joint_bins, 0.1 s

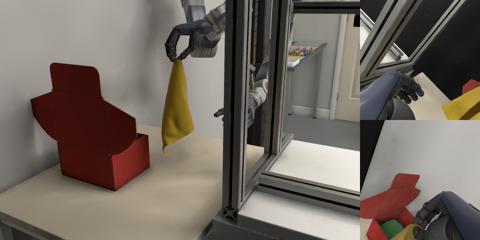R joints -43 49 -6 66 -62 -109 85, 549 8 357, 38 -23 -90, 45 -80 40, 0, tips 15 42 122, 21 56 125, 5 56 125, -13 52 122, -28 54 109. L joints 33 -27 -26 91 137 -13 -70, 462 118 166, 74 -63 -24, -65 -76 1, 45, tips 15 -17 124, 21 -77 125, 4 -77 126, -13 -78 122, -27 -80 110. Torso joints 742. Base. Camera 1452 559 549, -81 -49 -34, -51 86 -3

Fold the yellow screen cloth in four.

129 129 127 127 128 128 120 0 128 128 128 128 128 128 128 128 128 128 128 128 128 128 128 123 129 131 128 127 128 131 121 128 128 128 128 128 128 128 128 128 128 128 128 128 128 128 128 128 128 128
